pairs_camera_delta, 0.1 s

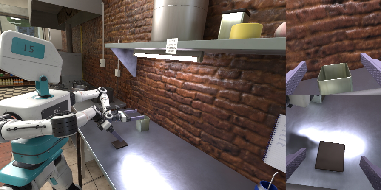R -185 279 1024, 44 70 57, 59 25 -77, 128. L -33 162 1251, 89 -7 46, 46 26 -85, 128. Camera 1522, 7 -96 -26

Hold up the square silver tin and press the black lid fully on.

R: position x=+0 y=+0 z=+0 rotation rx=+0.0 ry=+0.0 rz=-0.1 | L: position x=+0 y=+0 z=+0 rotation rx=+0.1 ry=+0.1 rz=+0.1
